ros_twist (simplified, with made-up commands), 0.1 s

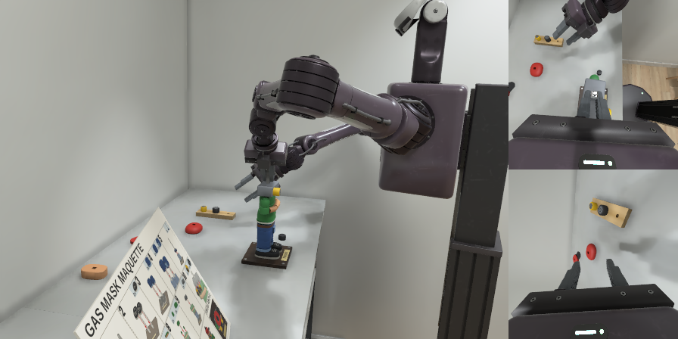R 612 -70 125, 69 41 -60, -45 -42 -79, 49. L 434 115 247, 15 -55 -82, -97 -26 -1, 9. Base. Camera -50 1183 536, 43 -87 -22, -89 -45 3

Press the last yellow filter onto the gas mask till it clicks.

right_twist: {linear: {x: 0.157, y: -0.044, z: -0.030}, angular: {x: -1.05, y: -0.29, z: 0.68}}
right_gripper: {position: 0.049}
left_twist: {linear: {x: 0.000, y: 0.000, z: 0.000}, angular: {x: 0.00, y: 0.00, z: 0.00}}
left_gripper: {position: 0.000}
cmd_vel: {linear: {x: 0.000, y: 0.000}, angular: {z: 0.00}}
